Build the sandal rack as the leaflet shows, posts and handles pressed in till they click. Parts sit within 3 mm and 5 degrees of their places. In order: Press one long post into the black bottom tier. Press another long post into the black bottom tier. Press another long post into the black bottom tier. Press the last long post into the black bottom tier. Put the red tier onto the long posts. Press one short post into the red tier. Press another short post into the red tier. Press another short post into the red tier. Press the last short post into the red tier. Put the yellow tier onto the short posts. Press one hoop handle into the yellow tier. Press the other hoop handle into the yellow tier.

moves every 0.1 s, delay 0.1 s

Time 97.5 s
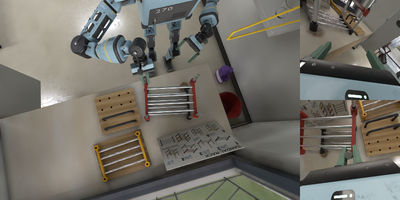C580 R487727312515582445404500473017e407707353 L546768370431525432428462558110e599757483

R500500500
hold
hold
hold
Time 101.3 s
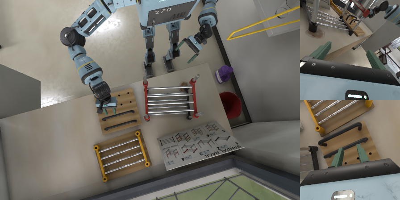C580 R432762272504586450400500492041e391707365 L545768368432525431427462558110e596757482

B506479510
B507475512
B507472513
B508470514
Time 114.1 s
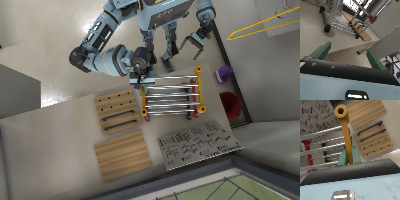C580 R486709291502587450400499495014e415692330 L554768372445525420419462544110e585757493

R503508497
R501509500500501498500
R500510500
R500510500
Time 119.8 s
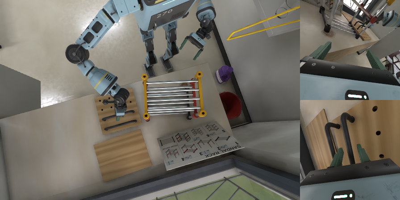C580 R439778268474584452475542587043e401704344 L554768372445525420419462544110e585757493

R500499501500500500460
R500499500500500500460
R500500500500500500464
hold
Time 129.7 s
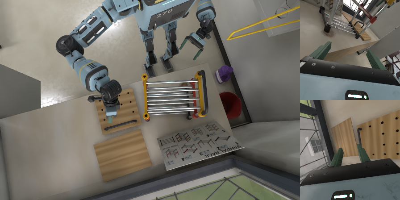C580 R440726264479584450475544586044e398692344 L554768372445525420419462544110e585757493

R514551501e507512495
R515549501e509514494
R515547501e510517493
R512536501e508514495
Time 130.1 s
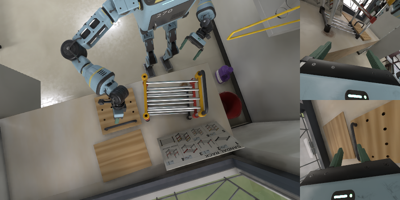C580 R445749264478584451476544586044e401698343 L554768372445525420419462544110e585757493

R508527501
R504511500
hold
R500500500
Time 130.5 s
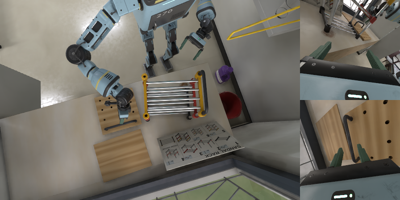C580 R449761264478584451476544586044e404703341 L554768372445525420419462544110e585757493

hold
R499501499
R497507495
R495515490
R494521487
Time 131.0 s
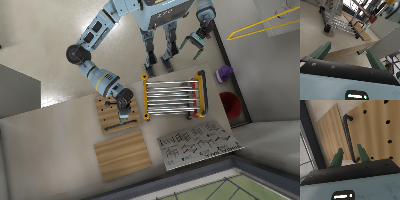C580 R448762263478584450476544586044e404703341 L554768372445525420419462544110e585757493

R493524485
R493523485
R494521487
R495519489
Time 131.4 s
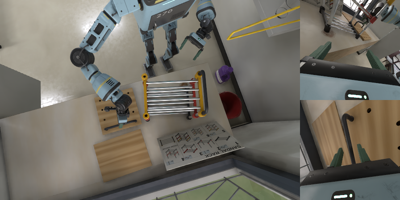C580 R446771256478584451476544586044e408707339 L554768372445525420419462544110e585757493

R496516491
R498509495
hold
hold
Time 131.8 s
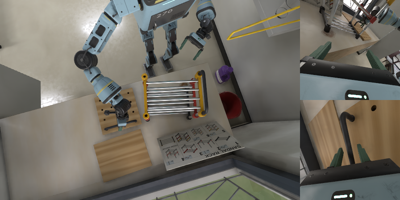C580 R444778253478584451476544586044e411711338 L554768372445525420419462544110e585757493

R499499500500500500460
R499500500500500500460
R500500500500500500466
hold
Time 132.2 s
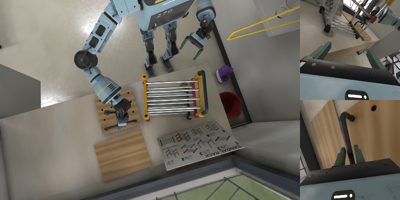C580 R444778253478584451476544586019e410710338 L554768372445525420419462544110e585757493

hold
hold
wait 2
R500488500
R500475500e494487500
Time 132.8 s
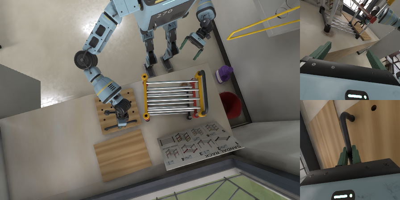C580 R444778253478584451475544586014e410711338 L554768372445525420419462544110e585757493

R500461500
R500453500
R500448500500500500500
R499447500
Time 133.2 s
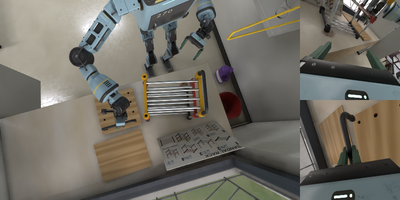C580 R444760253478584450476544586014e407704338 L554768372445525420419462544110e585757493

R500446499
R500446499e499482497
R500447500
R500447500
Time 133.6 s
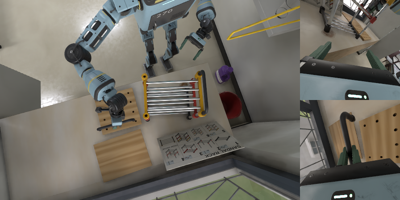C580 R444736253478584450476545586014e406697338 L554768372445525420419462544110e585757493

R501448500
R502447501500498500500
R506448504500495501500
R512451507500492500500
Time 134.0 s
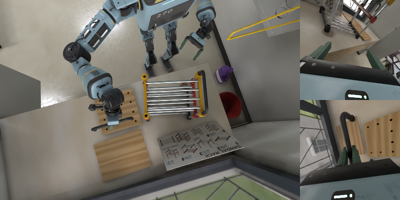C580 R444713253479584450474545586014e407691336 L554768372445525420419462544110e585757493

R519459512500487500500e502486498
R523470515500484500500
R524481517500483500500
R526490517500482500500
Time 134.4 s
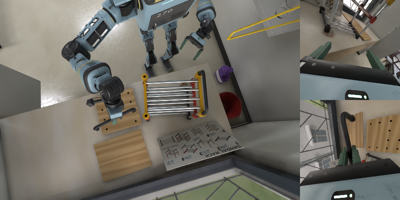C580 R453696259490584447457545578014e408686335 L554768372445525420419462544110e585757493

R526492517500482500500
R525493518500482500500
R525492518500482500500
R526492518500482500500
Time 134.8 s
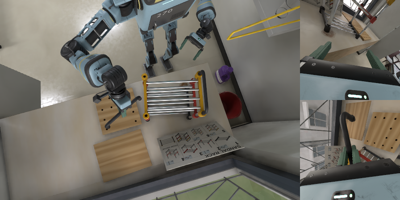C580 R464693267504584445437545563014e407685335 L554768372445525420419462544110e585757493

R526492518501482500500
R525492518501482500500
R526492518500481500500e502496498
R526493518500482500500
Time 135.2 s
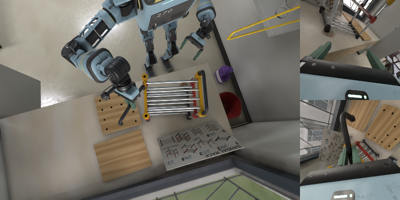C580 R475689275518584449422544544014e408685335 L554768372445525420419462544110e585757493

R525492519500482500500
R525492519500482500500
R525492519501482500500
R525492519501482499500
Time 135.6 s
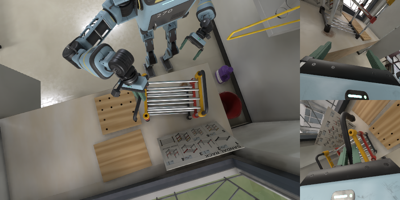C580 R486686284532584456412544521014e410684333 L554768372445525420419462544110e585757493

R523495518500483499500
R521499517500484500500
R515508512500489500500
R508516506500495500500
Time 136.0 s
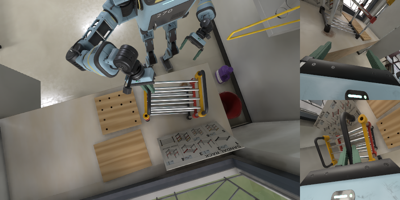C580 R496685292542584465410544498014e414684331 L554768372445525420419462544110e585757493

R502513502
R500504500500499500500
hold
R500500500
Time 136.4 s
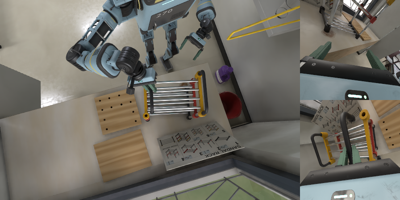C580 R497689293543584467410544496014e413686331 L554768372445525420419462544110e585757493

R499501500
R492503496
R485506493
R483508492500500499500
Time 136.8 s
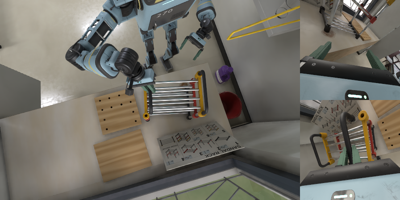C580 R495690291543584467410544496014e412686332 L554768372445525420419462544110e585757493

R486508493
R491508496
R497509499
R500510500
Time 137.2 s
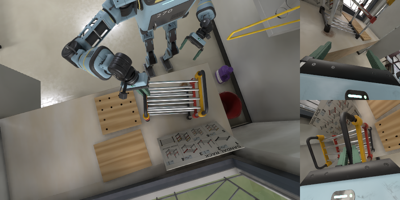C580 R490693289543584467411545496014e407687335 L554768372445525420419462544110e585757493

R500511500e495500504
R500512500
R500513501
R500514501501500500500
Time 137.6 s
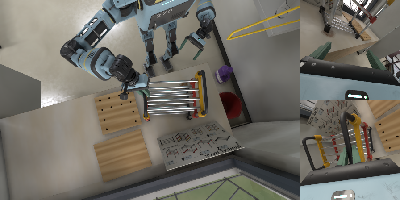C580 R490698289544583466411545495014e405688337 L554768372445525420419462544110e585757493

R500519500
R500520500
hold
hold
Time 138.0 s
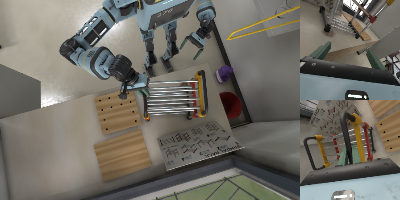C580 R490698289545582465412546495014e404688338 L554768373445525420419462544110e585757493

hold
R499510500
R499502500502500503530
R499501500
R500498500
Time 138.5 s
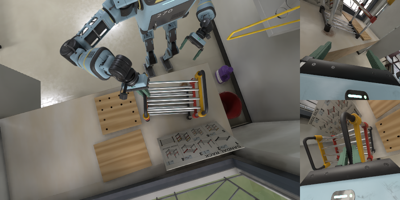C580 R490698289543584467411545496026e405689337 L554768373445525420419462544110e585757493

hold
R500498501
R495491504
R490481508
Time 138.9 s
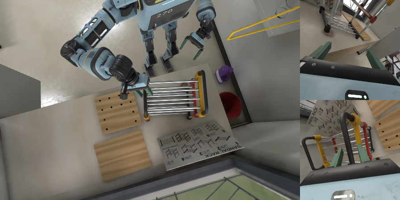C580 R490698289543584467410544496044e405688337 L554768372445525420419462544110e585757493

R484469512
R481462515
R479459516
R480462515
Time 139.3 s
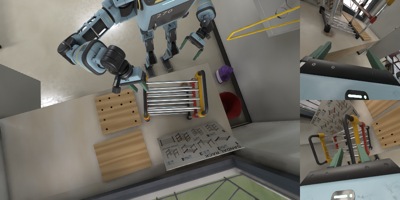C580 R483685294543584467411544496044e403684339 L554768372445525420419462544110e585757493

R484470512
R489479509
R495489504
hold
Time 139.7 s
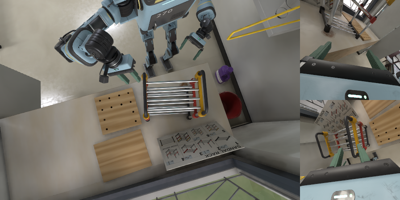C580 R476671300543584467411545496044e403680339 L554768372445525420419462544110e585757493

hold
R500501500
hold
hold
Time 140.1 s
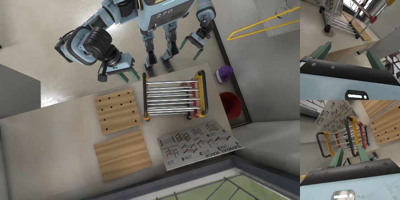C580 R476671300543584467410544496044e403680339 L554768372445525420419462544110e585757493

hold
hold
hold
hold
